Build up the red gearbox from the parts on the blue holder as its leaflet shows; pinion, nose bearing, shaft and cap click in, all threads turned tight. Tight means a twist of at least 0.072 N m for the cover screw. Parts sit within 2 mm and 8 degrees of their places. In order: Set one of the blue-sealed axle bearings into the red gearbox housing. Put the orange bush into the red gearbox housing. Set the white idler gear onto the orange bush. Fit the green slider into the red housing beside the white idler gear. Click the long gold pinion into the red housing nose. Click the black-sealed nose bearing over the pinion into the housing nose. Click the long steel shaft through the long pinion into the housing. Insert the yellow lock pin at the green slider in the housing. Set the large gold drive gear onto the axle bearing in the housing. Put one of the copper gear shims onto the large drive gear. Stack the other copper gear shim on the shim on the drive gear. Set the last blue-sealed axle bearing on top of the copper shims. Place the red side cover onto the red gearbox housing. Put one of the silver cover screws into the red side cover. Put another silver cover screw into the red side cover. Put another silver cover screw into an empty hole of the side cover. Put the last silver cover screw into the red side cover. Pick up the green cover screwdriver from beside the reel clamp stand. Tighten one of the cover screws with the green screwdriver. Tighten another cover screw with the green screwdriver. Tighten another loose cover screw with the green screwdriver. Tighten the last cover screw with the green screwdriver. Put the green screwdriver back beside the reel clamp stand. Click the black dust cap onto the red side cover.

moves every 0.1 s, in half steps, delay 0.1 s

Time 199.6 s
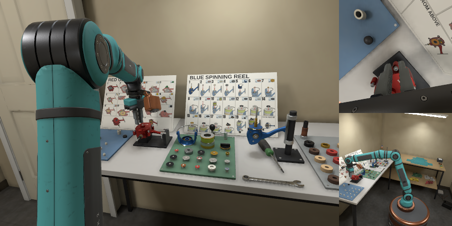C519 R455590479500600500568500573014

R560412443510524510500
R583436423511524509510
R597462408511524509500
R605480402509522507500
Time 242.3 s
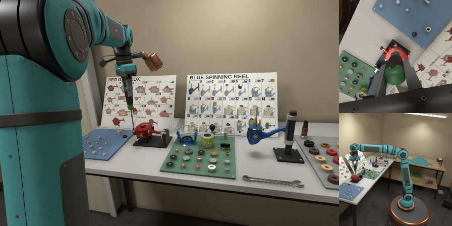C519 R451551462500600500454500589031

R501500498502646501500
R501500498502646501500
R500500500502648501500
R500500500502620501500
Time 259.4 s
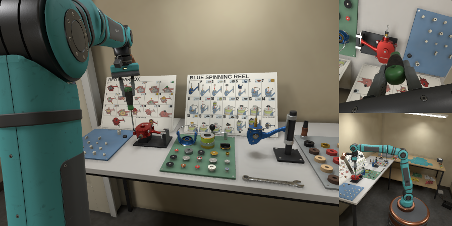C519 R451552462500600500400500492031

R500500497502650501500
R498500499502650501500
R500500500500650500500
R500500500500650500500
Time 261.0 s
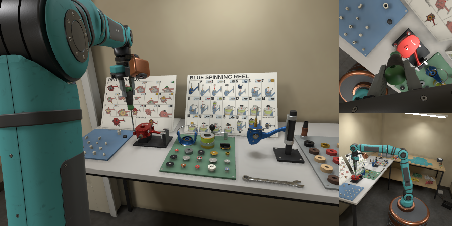C519 R451552462500600500574500568031

R501500498503498500500
R501498498503494500500
R501496498503492500500
R501492498
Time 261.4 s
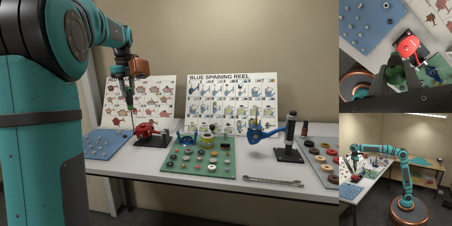C519 R451552462500600500573500569031

R501486498
R501480498
R502474497
R504472495500492500500
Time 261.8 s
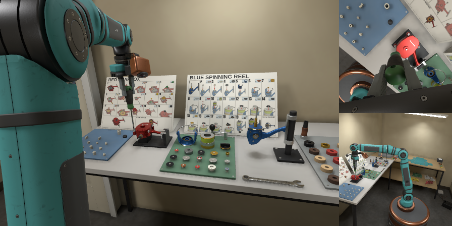C519 R451550462500600501571499570031

R505472496500454500500
R508472496499410502500
R513476493498376499500
R521478493500364500500
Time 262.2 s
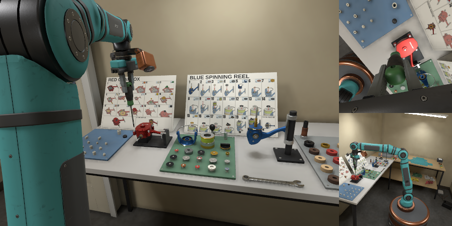C519 R452546462500600500549500587031

R529484489500360500500
R537488488500358500500
R544492486500358500500
R547492486503358500500
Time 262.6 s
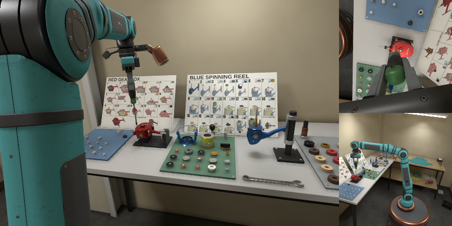C519 R456544460500600499474500596031

R544496486502358501500
R538498487502358501500
R534502489500356500500
R531502489501358498500
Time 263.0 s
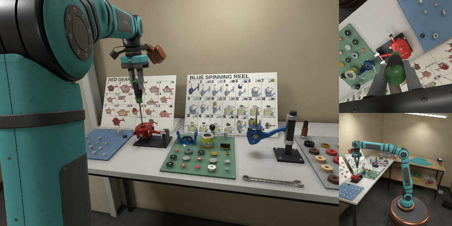C519 R463544459500600500413500550031

R527504491500358500500
R523506493502358501500
R518508494500356500500
R514510495500354500500
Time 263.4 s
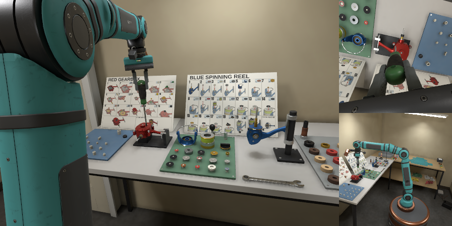C519 R467546458500600500404500473031

R508512496500354500500
R505514496499352502500
R502514497499372502500
R502508497499414502500
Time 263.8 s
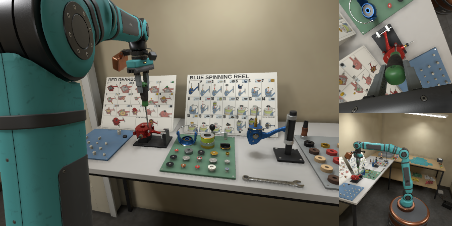C519 R469548457500600500453500412031

hold
hold
R500498497500494500500
hold
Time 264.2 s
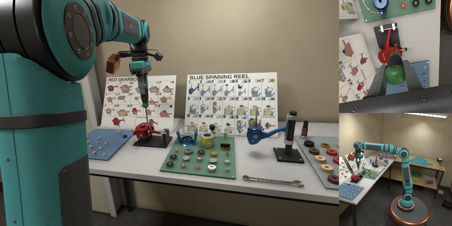C519 R469549457500600500478500402031

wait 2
R501498498
R502500497
R502504497
R501506498
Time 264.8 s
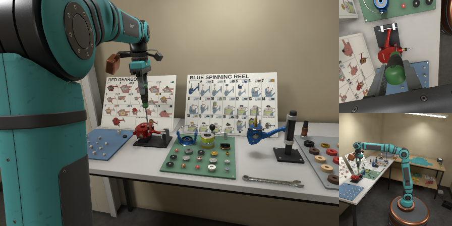C519 R469549457500600500479500402031

R500506497
R500506497
hold
hold
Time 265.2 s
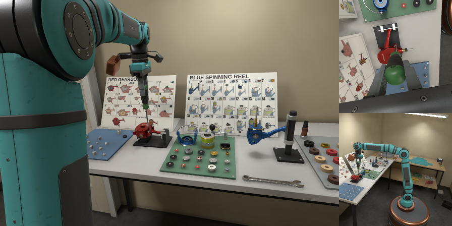C519 R469551457500600500479500402031

hold
hold
R501500498500522500500
R501500498500548500500
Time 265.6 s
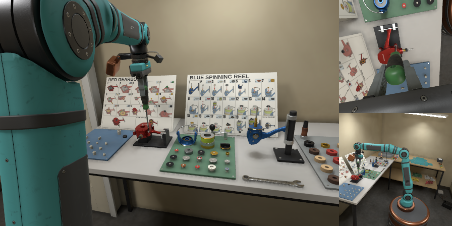C519 R469551457500600500479500402031

R501500498500586500500
R500500497500616500500
R501500496500636500500
R501500496500644500500
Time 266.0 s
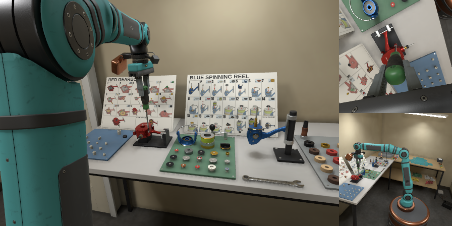C519 R469551457500600500444500417031

R500500497500648500500
R500500497500648500500
R500500497500648500500
R500500497500648500500
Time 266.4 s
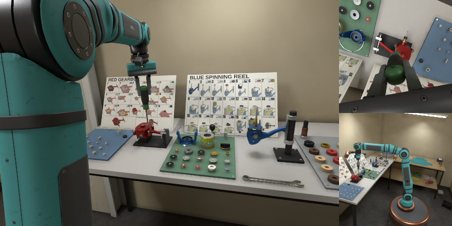C519 R469551457500600500402500482031

R500500497500650500500
R500500497498650499500
R498500499498650499500
R498500499498648499500
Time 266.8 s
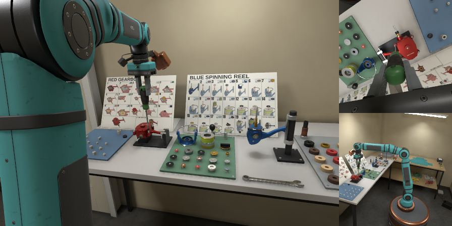C519 R469551457500600500420500560031

R500500497500648500500
R500500497500648500500
R500500497500650500500
R501500498499650502500
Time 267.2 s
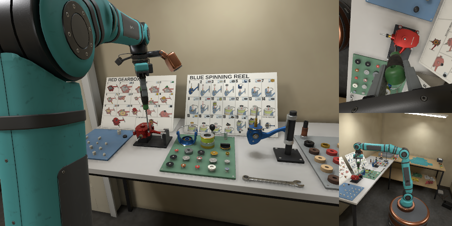C519 R469551457500600500488500599031

R500500500499650502500
R501500498499640502500
R501500498498602499500
R500500497500558500500
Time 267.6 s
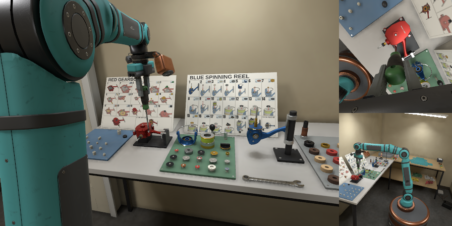C519 R469551457500600500564500576031

hold
hold
hold
hold
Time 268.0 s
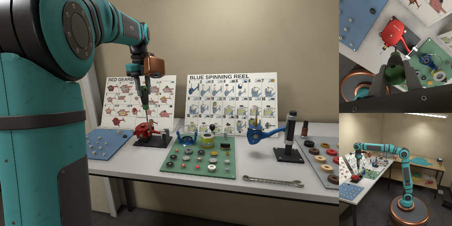C519 R469551457500600500582500558031

R500494500
R500490500500494500500
R500490500500456500500
R501492498500412500500
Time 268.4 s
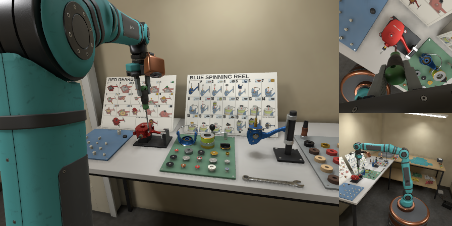C519 R468551457500600500581500559031

R500496497500378500500
R500498497500364500500
R500498497500358500500
R500496497503356500500
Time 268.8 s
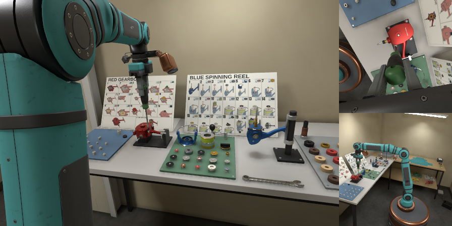C519 R468550457500600499529501596031

R501496496503354500500
R501496496502354501500
R501496496500354500500
R501498498500356500500
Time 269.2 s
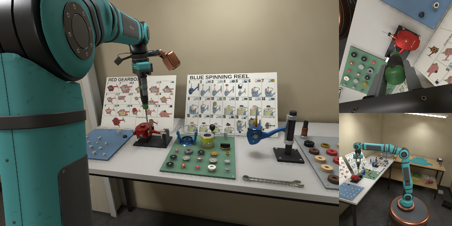C519 R468550457500600500451500587031

R501496498502356501500
R502496497502354501500
R502496497502354501500
R502496497500354500500
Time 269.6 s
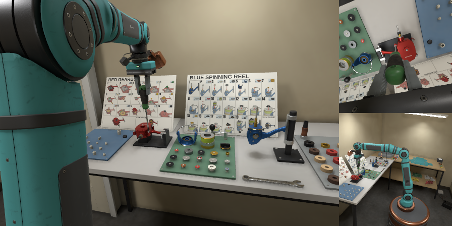C519 R469550457500600500403500526031

R501498498500354500500
R501498498500354500500
R501498498500354500500
R502496497499356502500
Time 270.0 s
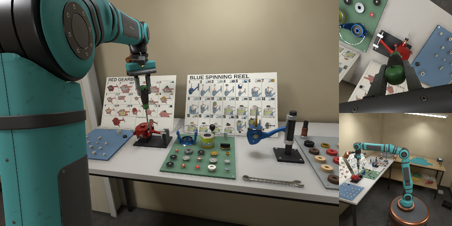C519 R469550457501600500410501457031

R501496498499356502500
R501496498499356502500
R501498498500354500500
R501498498500354500500
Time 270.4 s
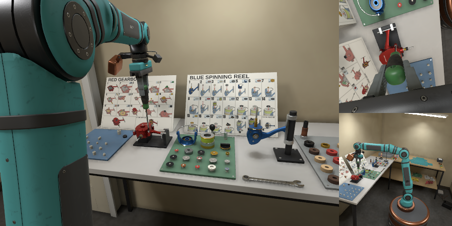C519 R469550457500600500478500403031

R500496497500354500500
R500496497500358500500
R501500498500390500500
R501504498
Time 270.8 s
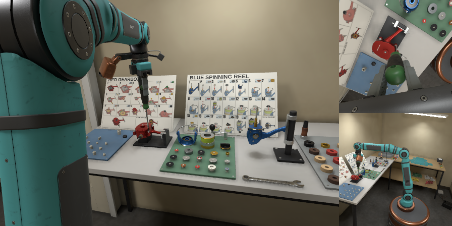C519 R469550457500600501554501416031

R501504498498506499500
R500502497500570500500
R500500497500614500500
R500500497500634500500
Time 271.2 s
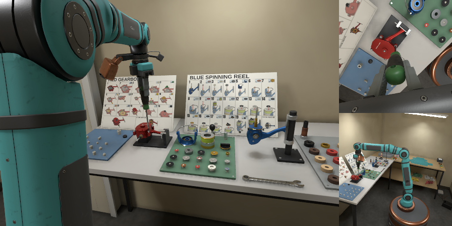C519 R469551457500600500550500413031

R500500497500642500500
R501500496500644500500
R501500496500646500500
R501500496502646501500
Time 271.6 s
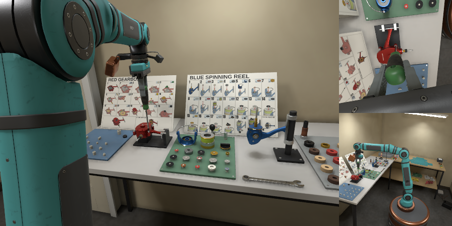C519 R469551457500600500475500403031

R500500497500646500500
R500500497500646500500
R500500497500646500500
R500500497500646500500
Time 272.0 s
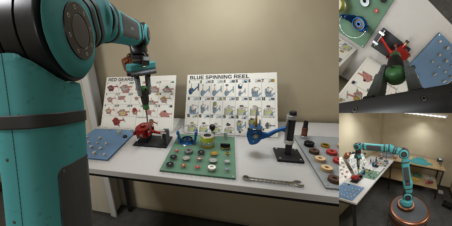C519 R469551457500600500413500451031

R500500497500646500500
R500500497500644500500
R498500499500644500500
R498500499500646500500
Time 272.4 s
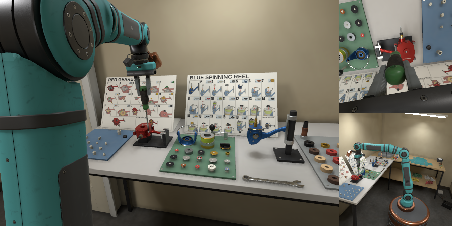C519 R469551457500600500404500529031

R498500499500646500500
R498500499500646500500
R498500499500646500500
R498500499500646500500
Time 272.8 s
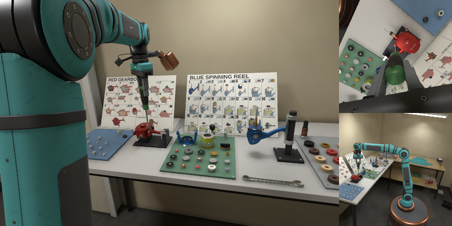C519 R468551457500600500455500589031

R500500500500646500500
R501500498500644500500
R501500498500644500500
R501500498500644500500
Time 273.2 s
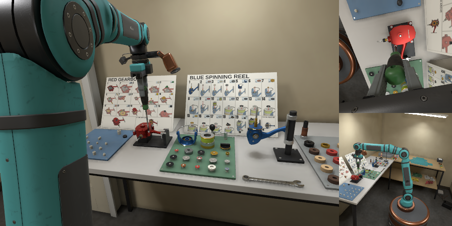C519 R468551457500600500532500595031

R501500498500618500500
R501500498500576500500
hold
hold
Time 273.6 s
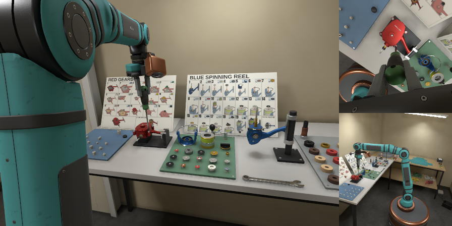C519 R468551457500600500580500560031

hold
hold
hold
R501494498
R501490498500492500500
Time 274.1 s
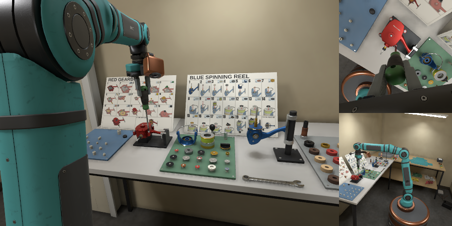C519 R468551457500600500582500557031

R501490498500454500500
R500492497500412500500
R500496497500378500500
R500498497502362501500
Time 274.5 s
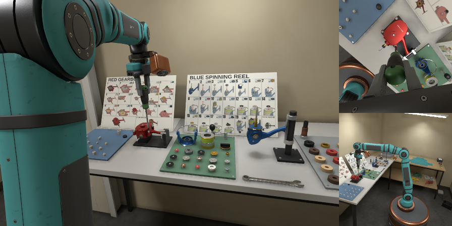C519 R468550457500600499563500578031

R500498497502358501500
R501496496503356500500
R501496496501354498500
R501496496501354498500
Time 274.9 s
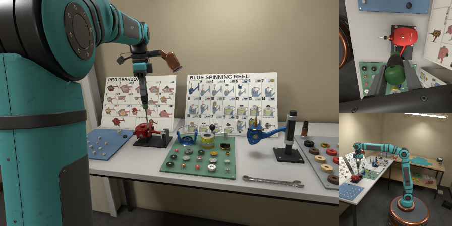C519 R468551457500600500490500600031

R500496497500354500500
R501498498500356500500
R502496497502354501500
R502498497502354501500
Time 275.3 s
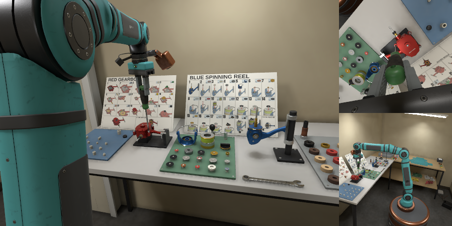C519 R468551457501600500421501562031

R502496497502354501500
R502496497500356500500
R501496498500356500500
R501498498500354500500
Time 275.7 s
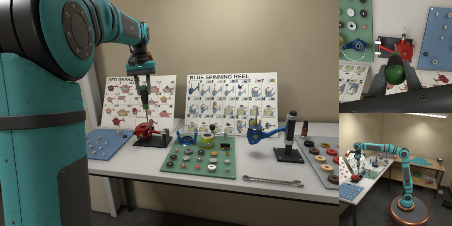C519 R469551457501600500401501486031

R501498498499354502500
R501498498499354502500
R501496498499354502500
R501496498500354500500
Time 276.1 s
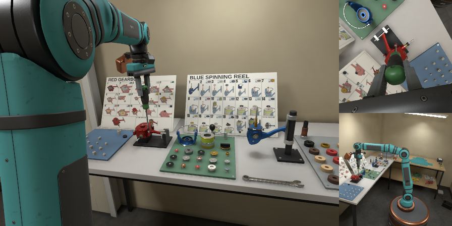C519 R469551457500600500441500419031

R501496498500354500500
R501496498500354500500
R501498498498356499500
R500498497498358499500
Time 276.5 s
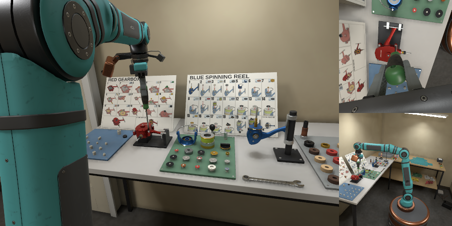C519 R469550457500600501518501402031

R500500497498390499500
R500504497500436500500
R501504498500508500500
R501502498500570500500
